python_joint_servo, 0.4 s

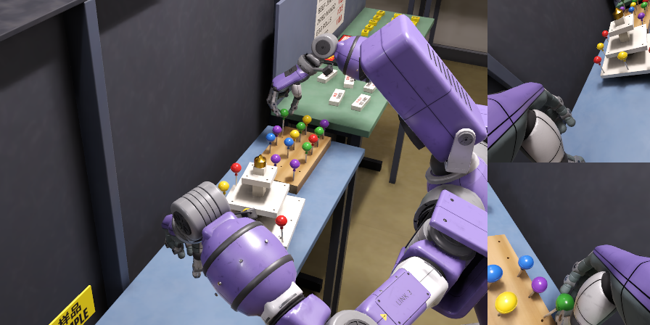R joints 121 63 -75 68 100 -67 -26, 623 -400 120, 0 1 -100, 87 49 0, 20, tips 15 29 124, 24 65 125, 6 63 125, -10 41 60. L joints 142 81 -83 98 109 -79 -20, 489 360 216, 0 0 -100, -77 64 0, 42, tips 15 -18 124, 24 -75 126, 6 -75 126, -10 -41 66. Torso joints 300. Camera 50 1063 980, 36 -75 -55, -90 -44 2
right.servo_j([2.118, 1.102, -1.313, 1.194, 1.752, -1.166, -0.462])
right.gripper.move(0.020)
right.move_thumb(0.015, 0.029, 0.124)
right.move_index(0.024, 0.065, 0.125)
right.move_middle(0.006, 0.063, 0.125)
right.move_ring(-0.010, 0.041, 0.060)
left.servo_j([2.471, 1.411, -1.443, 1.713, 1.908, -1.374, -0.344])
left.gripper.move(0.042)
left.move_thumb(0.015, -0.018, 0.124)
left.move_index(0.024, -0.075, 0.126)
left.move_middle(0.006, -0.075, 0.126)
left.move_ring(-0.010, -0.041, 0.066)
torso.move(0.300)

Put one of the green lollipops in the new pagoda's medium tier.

right.servo_j([2.304, 1.067, -1.353, 1.389, 1.591, -1.266, -0.023])
right.gripper.move(0.005)
right.move_thumb(0.015, 0.035, 0.123)
right.move_index(0.023, 0.063, 0.124)
right.move_middle(0.006, 0.060, 0.124)
right.move_ring(-0.010, 0.042, 0.057)
left.servo_j([2.470, 1.411, -1.443, 1.712, 1.909, -1.374, -0.345])
left.move_index(0.024, -0.076, 0.126)
left.move_ring(-0.010, -0.041, 0.065)
